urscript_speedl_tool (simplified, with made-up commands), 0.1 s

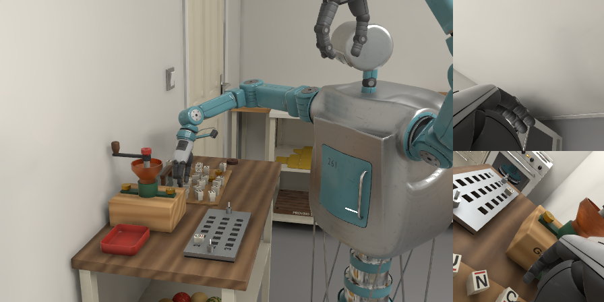R -138 551 1407, 0 100 -1, -33 -1 -95, 17, tips 15 25 124, 15 70 125, 6 44 74. L 194 65 778, 0 100 0, 88 0 47, 45, tips 15 -17 124, 21 -77 125, 4 -77 125. Base. Camera 1471, 0 30 95, 100 -1 0

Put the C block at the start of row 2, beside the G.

right: speedl(in_tool([0.004, -0.006, 0.038, 0.00, 0.00, 0.00]), a=5)
right: rq_move(211)
right: set_thumb([0.000, 0.000, 0.000])
right: set_index([0.000, 0.000, 0.000])
right: set_middle([0.000, 0.000, 0.000])
left: speedl(in_tool([0.000, 0.000, 0.000, 0.00, 0.00, 0.00]), a=5)
left: rq_move(136)
left: set_thumb([0.000, 0.000, 0.000])
left: set_index([0.000, 0.000, 0.000])
left: set_middle([0.000, 0.000, 0.000])
set_base([0.000, 0.000, 0.00])
